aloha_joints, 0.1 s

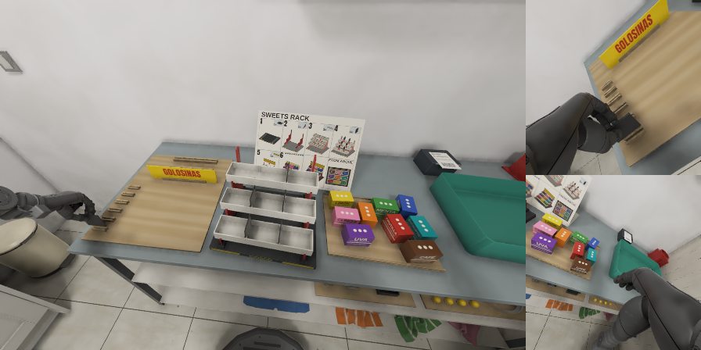R joints 104 138 -70 139 94 -80 19, 166 -476 292, 0 0 -100, 95 -30 0, 96, tips 15 -12 123, 21 106 124, 4 106 125, -13 107 122, -28 104 102. L joints 53 91 -76 77 120 -34 -37, 396 621 80, 0 0 -100, -100 10 0, 0, tips 16 -43 123, 21 -57 124, 4 -55 122, -10 -40 66, -22 -39 60. Torso joints 314. Base. Camera 84 9 611, 73 7 -68, 9 -100 0
[0.933, 1.590, -1.321, 1.336, 2.089, -0.599, -0.642, 0.00, 0.016, -0.043, 0.123, 0.021, -0.057, 0.124, 0.004, -0.055, 0.122, -0.010, -0.040, 0.066, -0.022, -0.039, 0.060, 1.812, 2.401, -1.220, 2.426, 1.635, -1.403, 0.330, 1.00, 0.015, -0.012, 0.123, 0.021, 0.106, 0.124, 0.004, 0.106, 0.125, -0.013, 0.107, 0.122, -0.028, 0.104, 0.102, 0.314, 0.000, 0.000, 0.000]

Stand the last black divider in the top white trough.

[0.966, 1.626, -1.265, 1.372, 2.022, -0.677, -0.570, 0.00, 0.018, -0.056, 0.118, 0.021, -0.050, 0.121, 0.004, -0.050, 0.120, -0.010, -0.040, 0.067, -0.021, -0.039, 0.060, 1.812, 2.401, -1.220, 2.427, 1.635, -1.403, 0.330, 1.00, 0.015, -0.012, 0.123, 0.021, 0.106, 0.124, 0.004, 0.106, 0.125, -0.013, 0.107, 0.122, -0.028, 0.104, 0.102, 0.314, 0.000, 0.000, 0.000]
